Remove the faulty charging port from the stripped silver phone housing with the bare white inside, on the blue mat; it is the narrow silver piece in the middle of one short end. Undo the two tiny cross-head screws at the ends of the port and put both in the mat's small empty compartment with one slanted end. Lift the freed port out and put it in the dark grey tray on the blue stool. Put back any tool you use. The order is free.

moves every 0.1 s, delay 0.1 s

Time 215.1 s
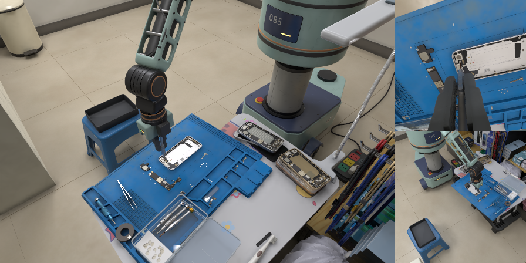C546 R467658380508600494559500581010e503537444

R500502500500452500500
R500502500500452500500
R500502500501452500500
R500502499501453500500
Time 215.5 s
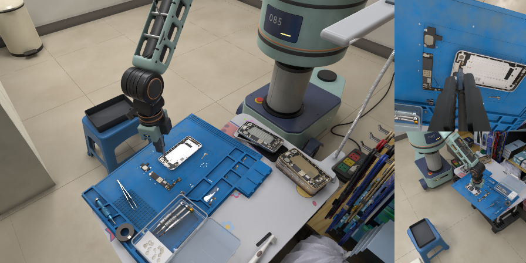C546 R467658380510600498514501599010e504542444

R500502499501453500500
R501503499500453500500
R501502500500452500500
R501502500500452500500
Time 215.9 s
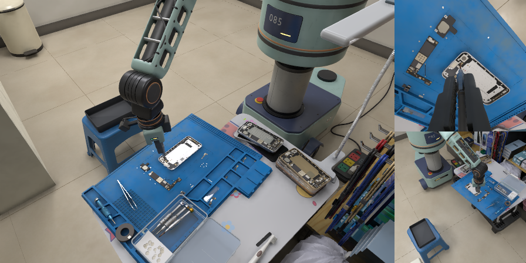C546 R467657379509600503471500596010e506545442

R501502500500454500500
R501499500500466500500
R501497500
R500496500
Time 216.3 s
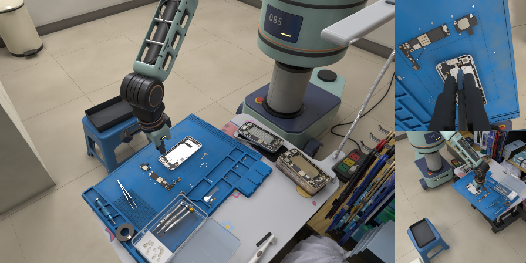C546 R467657379507600506433500574010e506545441

R500496500500500500500
R500497500500522500500
R500498501500545500500e495497506
R499499502500565500500
